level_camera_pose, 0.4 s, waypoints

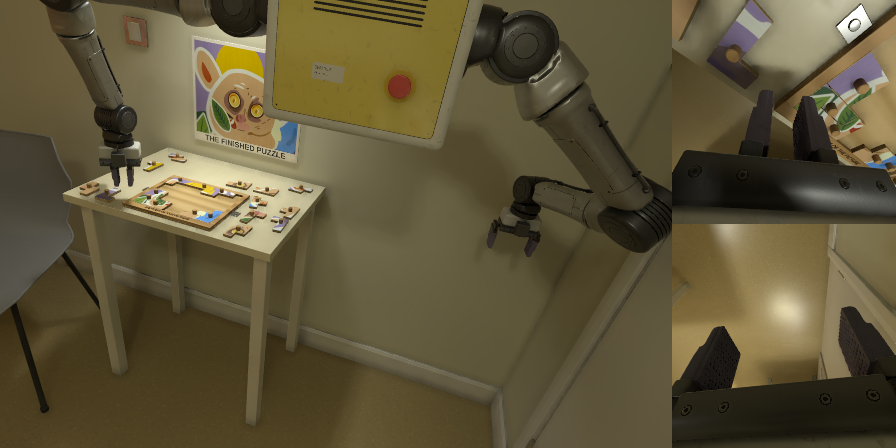R 566 533 947, 0 100 0, 98 0 -21, 94. L -515 517 1019, 0 100 0, 95 0 30, 22. Base. Camera 1340, 7 49 87, 99 -14 0
R641633487500600500598500479094 L371629505500600500595500530022 B500500500

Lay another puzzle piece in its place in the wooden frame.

L352630510500600500567500575022
